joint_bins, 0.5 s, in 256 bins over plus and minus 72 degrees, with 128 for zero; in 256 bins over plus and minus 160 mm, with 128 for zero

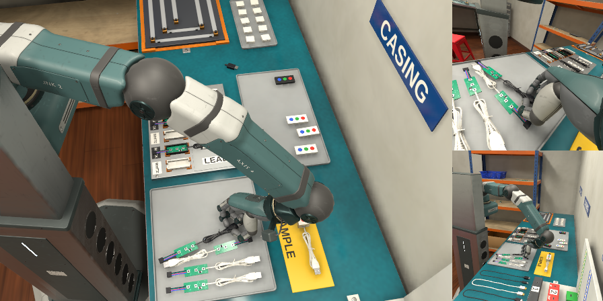R joints 105 80 51 93 -139, -94 -453 0, -32 33 -89, 72 69 0, 3, tips 18 34 106, 18 60 108, 7 43 66. Torso joints 682. Base. Camera -454 -476 846, 57 5 -82, 7 -100 -1

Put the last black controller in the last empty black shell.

128 122 133 129 128 0 127 123 130 127 131 130 128 129 125 128 128 128 128
